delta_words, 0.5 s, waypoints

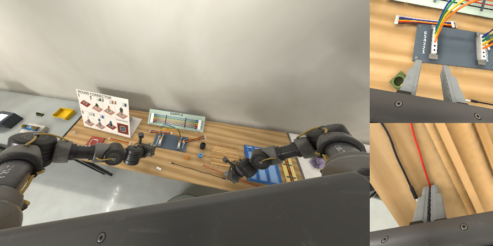R 262 816 202, -19 98 9, 43 0 90, 2. L -208 715 351, 17 77 62, 96 1 -28, 33. Base. Camera 830, 0 80 59, 100 0 0

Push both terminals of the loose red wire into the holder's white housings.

R left 44 up 173 away 35 ccw 2 close 2 L right 0 open 7 B500500500
